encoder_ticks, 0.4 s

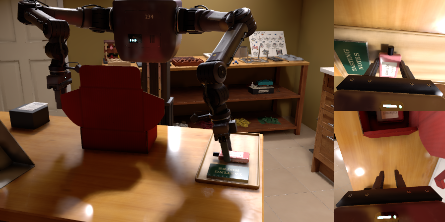R joints 103 51 -109 107 -79 5 53, 464 -234 1050, 0 0 -100, 100 3 0, 29. L joints 95 44 -126 73 -66 0 27, 543 408 937, 1 23 -97, -100 5 0, 57. Torso joints 843. Base. Camera 1645 437 1445, -93 -20 -31, -21 98 0
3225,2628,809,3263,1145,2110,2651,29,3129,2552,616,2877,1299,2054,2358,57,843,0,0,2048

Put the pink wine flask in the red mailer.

3225,2627,809,3262,1145,2110,2651,29,3175,2567,632,2922,1244,2050,2372,51,843,0,0,2048
